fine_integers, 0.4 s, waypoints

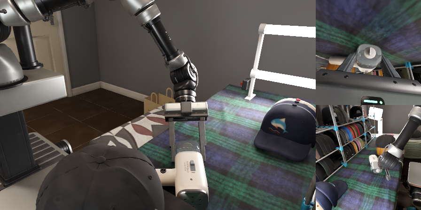R 511 272 26, 46 -55 -69, 82 57 8, 72. Camera 767 -202 417, -57 72 -40, 78 62 2
51093,27170,2567,11306,20831,-3744,7195

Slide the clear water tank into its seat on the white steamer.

50796,27455,2664,11250,20818,-3774,6599
